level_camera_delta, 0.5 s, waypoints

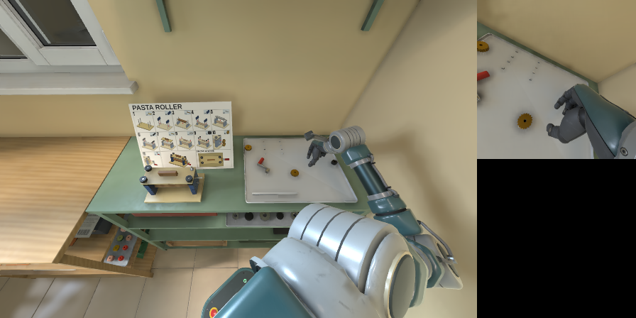R 309 538 441, -12 99 -10, 19 12 97, 21, tips 14 22 124, 15 72 126, 7 44 74, -10 40 66, -21 40 59. Base. Head -39 50. Camera 618, 0 77 64, 100 0 0

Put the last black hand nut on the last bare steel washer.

R665527513510512485501t500500500i500499500m500499500r500500500l499500499 B500500500
